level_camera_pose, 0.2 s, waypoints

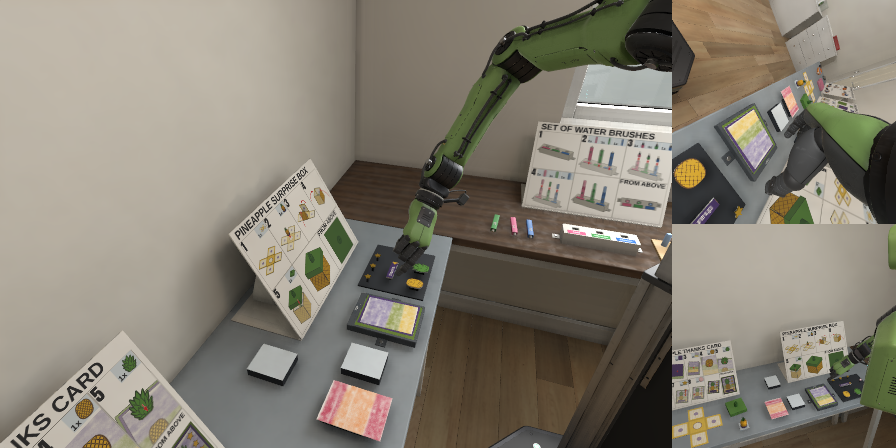R 145 579 766, -46 88 13, -16 6 -99, 50, tips 15 2 124, 15 91 126, 6 44 74, -10 40 66. Camera 728, -1 53 85, 100 2 0
R536645442454588513484506401050t500500500i500500500m500500500r500500500

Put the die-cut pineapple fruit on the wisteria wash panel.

R542652447448584513480503402036t500514500i500492499
